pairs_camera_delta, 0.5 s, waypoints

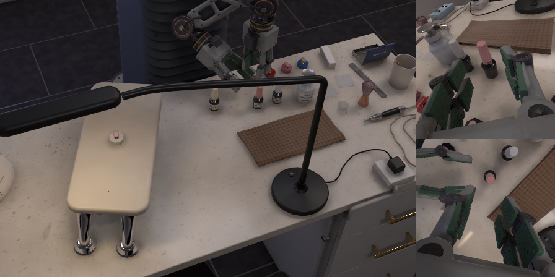R 137 -206 1863, -4 67 75, 71 54 -45, 40. L 102 -180 1971, 74 68 -3, -57 59 -57, 52. Camera 2183, 3 -67 -74

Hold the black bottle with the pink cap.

R: position x=+22 y=+13 z=+42 rotation rx=-0.2 ry=+6.7 rz=+6.5 grip=-1 | L: position x=+0 y=+0 z=+0 rotation rx=+0.0 ry=+0.1 rz=+0.0
